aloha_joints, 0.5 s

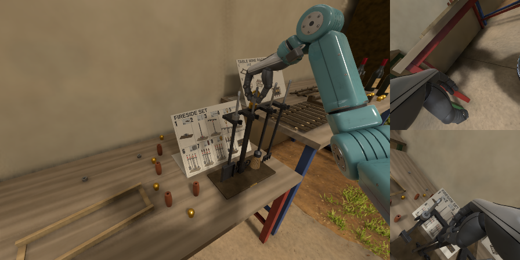R joints 99 35 -21 72 56 -104 -9, 668 -337 1026, 5 -1 -100, 91 41 4, 15, tips 16 30 124, 21 59 124, 4 60 125. L joints -46 2 37 99 96 -36 -87, 95 420 483, 0 0 -100, -100 0 0, 49, tips 15 -15 124, 21 -79 126, 4 -79 125. Torso joints 126. Base. Head -15 31. Camera 242 -24 1199, 83 -23 -51, -26 -96 0
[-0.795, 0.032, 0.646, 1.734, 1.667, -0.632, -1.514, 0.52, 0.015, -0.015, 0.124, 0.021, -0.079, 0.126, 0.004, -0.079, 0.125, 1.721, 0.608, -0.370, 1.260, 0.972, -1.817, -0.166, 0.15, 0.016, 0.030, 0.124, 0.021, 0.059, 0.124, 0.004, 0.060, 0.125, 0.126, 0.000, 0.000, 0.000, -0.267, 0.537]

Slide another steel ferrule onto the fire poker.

[-0.795, 0.032, 0.646, 1.733, 1.668, -0.632, -1.515, 0.51, 0.015, -0.014, 0.124, 0.021, -0.079, 0.126, 0.004, -0.079, 0.125, 1.589, 0.637, -0.344, 1.352, 0.980, -1.764, -0.151, 0.00, 0.016, 0.032, 0.124, 0.021, 0.058, 0.124, 0.004, 0.059, 0.125, 0.126, 0.000, 0.000, 0.000, -0.266, 0.538]
